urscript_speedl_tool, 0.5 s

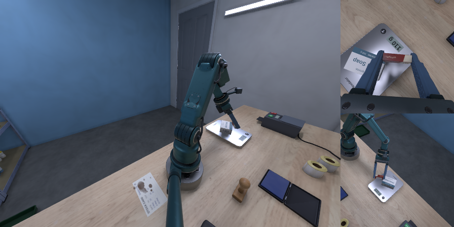R 342 320 503, 59 80 -11, -17 0 -98, 52. Camera 435, 0 47 89, 100 0 0

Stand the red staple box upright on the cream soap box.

speedl(in_tool([-0.030, -0.117, 0.030, 0.39, 0.00, -0.48]), a=5)
rq_move(122)
